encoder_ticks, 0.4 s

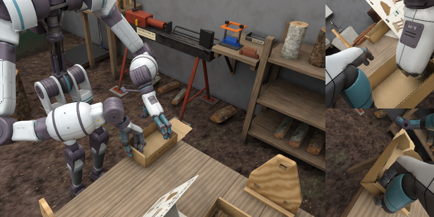R joints 34 33 -47 109 42 -77 -45, 561 -84 835, 30 -32 -90, 4 95 -32, 5, tips 22 50 152, 29 76 153, 6 75 153. L joints 24 31 -40 120 10 -73 36, 565 61 889, 11 -2 -99, -96 26 -12, 119, tips 21 43 131, 30 -159 132, 6 -155 137. Torso joints 566. Base. Camera 1210 -672 1772, -50 61 -62, 77 64 1
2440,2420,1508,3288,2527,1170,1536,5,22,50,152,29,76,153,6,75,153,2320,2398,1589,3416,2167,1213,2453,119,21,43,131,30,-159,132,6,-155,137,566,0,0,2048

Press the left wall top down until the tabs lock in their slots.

2440,2419,1507,3287,2525,1169,1537,0,22,66,146,29,69,151,6,69,151,2390,2455,1562,3379,2388,1309,2267,119,21,26,145,30,-142,146,6,-136,151,566,0,0,2048
